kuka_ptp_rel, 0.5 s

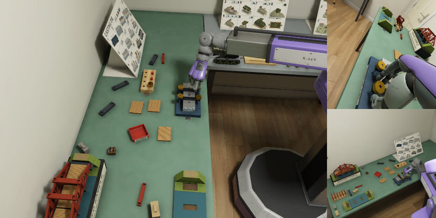R joints 24 79 152 36 -85 -103, 636 -143 78, 1 -1 -100, 28 96 -1, 31, tips 15 24 122, 23 71 123, 7 70 123, -8 31 78, -18 32 70. Torso joints 702. Base. Camera 758 807 975, 3 -66 -75, -100 -7 2

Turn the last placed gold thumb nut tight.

PTP_REL {A1 -5.87, A2 1.04, A3 66.9, A4 -16.44, A5 -22.18, A6 -39.70}
